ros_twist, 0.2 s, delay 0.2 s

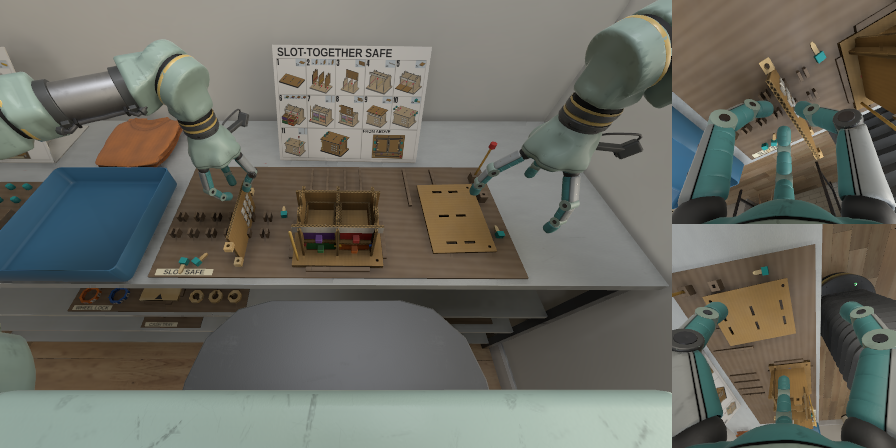R 423 -336 197, 0 0 -100, -77 64 0, 134, tips 0 -75 146, 65 37 147, -65 37 146. L 503 223 131, 2 -6 -100, 0 -100 6, 29, tips 0 23 147, 19 -12 147, -20 -11 147. Base. Head 0 54. Camera 98 -1 562, 58 0 -82, 0 -100 0

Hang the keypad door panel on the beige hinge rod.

right_twist: {linear: {x: 0.000, y: 0.000, z: 0.000}, angular: {x: 0.00, y: 0.00, z: 0.00}}
right_gripper: {position: 0.135}
right_thumb: {thumb_x: 0.000, thumb_y: 0.000, thumb_z: 0.000}
right_index: {index_x: 0.000, index_y: 0.000, index_z: 0.000}
right_middle: {middle_x: 0.000, middle_y: 0.000, middle_z: 0.000}
left_twist: {linear: {x: 0.001, y: 0.001, z: -0.021}, angular: {x: 0.00, y: 0.00, z: 0.00}}
left_gripper: {position: 0.014}
left_thumb: {thumb_x: 0.000, thumb_y: -0.017, thumb_z: 0.000}
left_index: {index_x: -0.015, index_y: 0.009, index_z: 0.001}
left_middle: {middle_x: 0.015, middle_y: 0.012, middle_z: 0.001}
cmd_vel: {linear: {x: 0.000, y: 0.000}, angular: {z: 0.00}}
head: {pan: 0.00, tilt: 0.00}
